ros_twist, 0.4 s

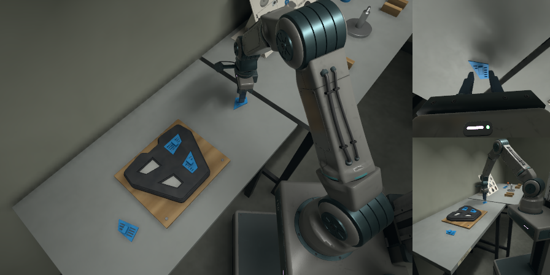R 276 -473 47, -1 1 -100, 14 -99 -1, 34. Base. Camera 367 167 843, 3 -49 -87, -100 -5 -1

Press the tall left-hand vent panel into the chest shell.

twist: {linear: {x: 0.000, y: -0.001, z: -0.053}, angular: {x: 0.00, y: 0.00, z: 0.00}}
gripper: {position: 0.034}
cmd_vel: {linear: {x: 0.000, y: 0.000}, angular: {z: 0.000}}
